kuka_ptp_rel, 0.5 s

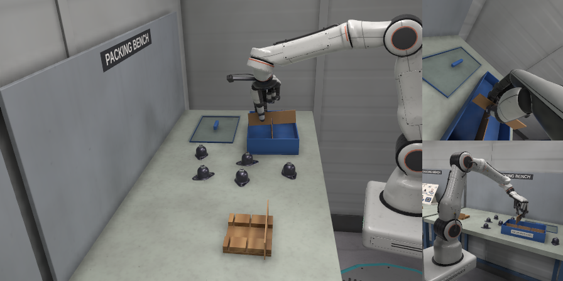R joints 2 7 100 -67 82 63, 590 -158 121, -6 -9 -99, 28 -96 7, 0, tips 21 58 176, 33 77 177, 9 77 178, -14 61 80, -31 60 72. Torso joints 375. Base. Camera 218 1177 655, 37 -83 -42, -92 -38 -6

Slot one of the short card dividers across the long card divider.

PTP_REL {A1 -0.33, A2 0.08, A3 2.14, A4 -0.54, A5 -2.26, A6 2.77}
GRIP(0.5)
